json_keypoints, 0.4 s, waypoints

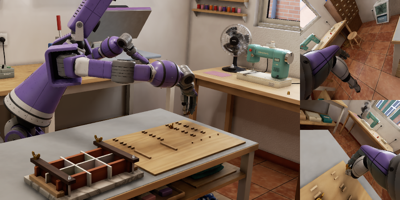R 619 -207 67, 0 0 -100, 49 87 0, 7, tips 15 34 124, 21 57 126, 4 56 125, -12 50 122. L 455 302 121, 0 0 -100, -100 0 0, 96, tips 15 12 123, 21 -106 124, 4 -106 125, -13 -107 122. Base. Camera 218 -2100 654, 12 96 -27, 99 -11 4
{"right": {"points": [619.7, -206.7, 186.6, 612.7, -219.0, 66.7, 626.0, -195.2, 66.6], "thumb": [15.2, 33.9, 124.0], "index": [21.1, 56.7, 126.0], "middle": [3.6, 55.6, 125.2], "ring": [-12.3, 50.0, 122.0]}, "left": {"points": [455.4, 301.7, 241.2, 397.1, 301.7, 121.4, 513.1, 301.9, 121.1], "thumb": [15.0, 12.0, 123.1], "index": [21.1, -105.6, 124.2], "middle": [4.0, -106.2, 125.3], "ring": [-12.6, -106.9, 121.5]}, "base": [0.0, 0.0, 0.000]}

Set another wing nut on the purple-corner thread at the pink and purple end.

{"right": {"points": [619.9, -206.6, 186.8, 614.7, -215.7, 66.8, 624.4, -198.2, 66.8], "thumb": [16.0, 44.9, 121.0], "index": [20.4, 48.3, 123.2], "middle": [3.9, 52.8, 123.9], "ring": [-12.4, 50.4, 122.0]}, "left": {"points": [455.6, 301.6, 241.2, 397.3, 301.6, 121.4, 513.3, 301.7, 121.1]}, "base": [-6.1, -5.1, -0.007]}
